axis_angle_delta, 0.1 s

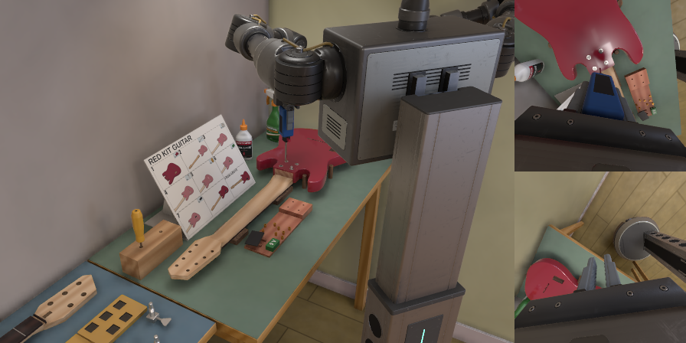R 390 -340 295, 0 0 -100, -100 1 0, 16. L 581 73 249, 0 0 -100, -100 -1 0, 42. Base. Camera -876 678 951, 82 -28 -49, -33 -94 -1

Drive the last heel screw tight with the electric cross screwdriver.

right position: 0.0 0.0 -0.1; gripper: 1.5
left position: -1.4 -1.2 0.1; rotation: 0.01 0.01 -1.00 1.5; gripper: 3.2
base: 0.0 0.0 0.0
